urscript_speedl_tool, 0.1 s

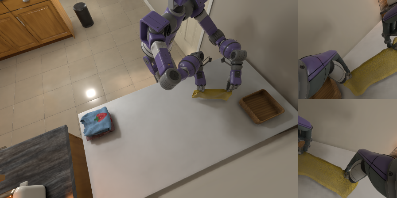R 287 886 528, 18 96 -22, -5 -21 -98, 0, tips 14 40 123, 16 56 125, 6 45 63, -10 43 56. L 457 886 519, -6 98 -21, 6 21 98, 0, tips 16 -40 123, 16 -56 124, 7 -45 62, -10 -43 56. Base. Camera 1833, -8 88 47, 100 9 0

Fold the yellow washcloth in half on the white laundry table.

speedl(in_tool([0.002, 0.036, 0.000, 0.03, 0.34, -0.04]), a=5) # right
rq_move(255) # right
set_thumb([0.000, 0.000, 0.000]) # right
set_index([0.000, 0.000, 0.000]) # right
set_middle([0.000, 0.000, 0.000]) # right
set_ring([0.000, 0.000, 0.000]) # right
speedl(in_tool([0.005, -0.010, 0.007, -0.04, -0.21, -0.02]), a=5) # left
rq_move(255) # left
set_thumb([0.000, 0.000, 0.000]) # left
set_index([0.000, 0.000, 0.000]) # left
set_middle([0.000, 0.000, 0.000]) # left
set_ring([0.000, 0.000, 0.000]) # left
set_base([0.000, 0.000, 0.00])
